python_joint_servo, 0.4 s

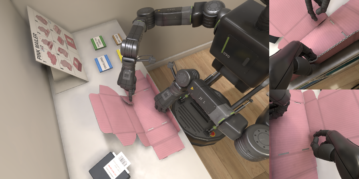R joints 82 47 -64 97 77 -77 4, 546 -192 50, -13 -12 -99, 73 66 -17, 0, tips 33 78 94, 29 110 121, 6 40 64, -10 38 59, -22 37 54. L joints 99 15 -93 108 59 -85 87, 458 -42 25, -13 2 -99, -98 15 13, 0, tips 16 -41 124, 22 -53 125, 4 -53 123, -12 -53 121, -27 -52 109. Torso joints 182. Base. Camera 731 202 781, -23 -45 -86, -85 52 -5
right.servo_j([1.433, 0.814, -1.123, 1.696, 1.350, -1.344, 0.077])
right.gripper.move(0.000)
right.move_thumb(0.033, 0.078, 0.094)
right.move_index(0.029, 0.110, 0.121)
right.move_middle(0.006, 0.040, 0.064)
right.move_ring(-0.010, 0.038, 0.059)
right.move_little(-0.022, 0.037, 0.054)
left.servo_j([1.725, 0.260, -1.626, 1.884, 1.030, -1.476, 1.515])
left.gripper.move(0.000)
left.move_thumb(0.016, -0.041, 0.124)
left.move_index(0.022, -0.053, 0.125)
left.move_middle(0.004, -0.053, 0.123)
left.move_ring(-0.012, -0.053, 0.121)
left.move_little(-0.027, -0.052, 0.109)
torso.move(0.182)
base.move(0.000, 0.000, 0.000)

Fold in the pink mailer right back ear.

right.servo_j([1.485, 0.929, -1.040, 1.740, 1.461, -1.416, 0.009])
right.move_index(0.029, 0.111, 0.121)
left.servo_j([1.718, 0.257, -1.634, 1.881, 1.025, -1.472, 1.517])
left.move_thumb(0.018, -0.066, 0.113)
left.move_index(0.021, -0.043, 0.120)
left.move_middle(0.005, -0.047, 0.120)
left.move_ring(-0.012, -0.049, 0.119)
